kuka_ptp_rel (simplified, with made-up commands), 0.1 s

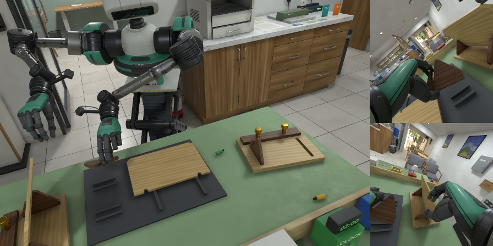R joints 129 58 -120 111 45 -36 82, 634 -170 236, 39 25 -88, 91 3 41, 29, tips 15 24 125, 24 68 126, 6 69 125, -10 40 66, -22 39 60. L joints 110 10 -116 95 33 -86 116, 613 -9 123, 46 13 -88, -84 -26 -48, 55, tips 15 -12 124, 25 -84 125, 6 -80 125, -10 -43 55, -22 -42 51. Torso joints 191. Base. Camera 1214 353 665, -82 -13 -55, -11 99 -8

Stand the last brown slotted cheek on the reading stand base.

R: PTP_REL {A1 1.05, A2 -2.67, A3 -0.17, A4 -3.36, A5 10.14, A6 0.03, A7 -5.85}
R: GRIP(27.5)
R: SET_thumb({thumb_x 0.0, thumb_y 2.0, thumb_z 0.4})
L: PTP_REL {A1 -0.69, A2 0.75, A3 -0.28, A4 1.67, A5 -4.80, A6 -1.77, A7 0.10}
L: GRIP(39.9)
